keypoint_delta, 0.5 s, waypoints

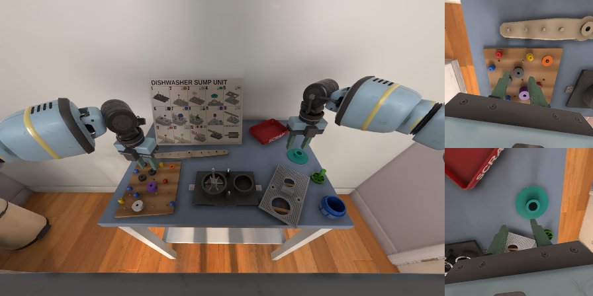R 286 408 403, 0 100 -6, 100 0 4, 48. L -267 428 327, 1 100 0, 99 0 -17, 39. Base. Head 0 46. Camera 489, 0 72 69, 100 0 0

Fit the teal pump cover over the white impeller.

R540526510495500512504500513 L500500500 B500500500 E500500
